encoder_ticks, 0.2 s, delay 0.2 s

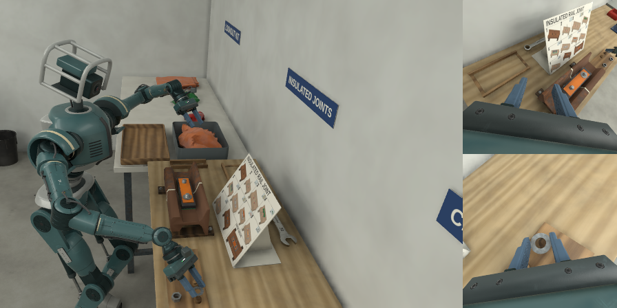R joints 75 51 -91 70 -133 43 57, 675 -425 54, 68 -21 -70, -30 -96 0, 38. L joints 72 88 -44 125 -85 66 15, 440 309 320, 67 -32 -67, -43 -90 1, 50. Torso joints 395. Base. Camera 890 -1324 1018, -15 88 -45, 97 21 9
2907,2632,1015,2843,540,2536,2701,38,2862,3050,1552,3471,1077,2798,2218,50,395,0,0,2048

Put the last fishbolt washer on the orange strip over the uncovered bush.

2956,2708,1009,3084,511,2640,2757,27,2862,3050,1552,3470,1077,2798,2218,50,395,0,0,2048
